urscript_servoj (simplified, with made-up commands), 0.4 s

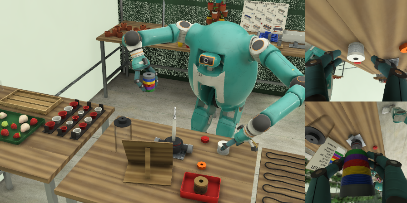R joints 89 47 -47 76 98 -88 -124, 567 -81 280, 7 46 -88, -99 14 0, 46, tips 0 -32 145, 12 32 147, -12 32 147. L joints 59 70 -57 75 -60 80 -8, 464 315 63, -17 -56 -81, 96 -29 0, 72, tips 0 45 146, 12 -44 147, -12 -43 147. Torso joints 473. Base. Camera 1661 782 975, -69 -53 -49, -61 79 1
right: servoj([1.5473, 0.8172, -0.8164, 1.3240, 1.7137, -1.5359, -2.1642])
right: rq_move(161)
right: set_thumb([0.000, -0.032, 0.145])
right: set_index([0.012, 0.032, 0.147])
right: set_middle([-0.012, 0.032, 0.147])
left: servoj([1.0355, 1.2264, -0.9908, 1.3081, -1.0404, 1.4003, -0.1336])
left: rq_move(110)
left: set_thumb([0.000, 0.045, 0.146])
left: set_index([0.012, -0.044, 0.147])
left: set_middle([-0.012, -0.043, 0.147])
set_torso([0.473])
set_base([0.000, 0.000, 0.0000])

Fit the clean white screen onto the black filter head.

right: rq_move(191)
right: set_thumb([0.000, -0.018, 0.143])
right: set_index([0.012, 0.022, 0.145])
right: set_middle([-0.012, 0.021, 0.144])
left: servoj([0.9999, 1.1918, -1.0078, 1.3689, -1.0750, 1.3157, -0.0898])
left: rq_move(105)
left: set_thumb([0.000, 0.046, 0.146])
left: set_index([0.012, -0.045, 0.147])
left: set_middle([-0.012, -0.044, 0.147])
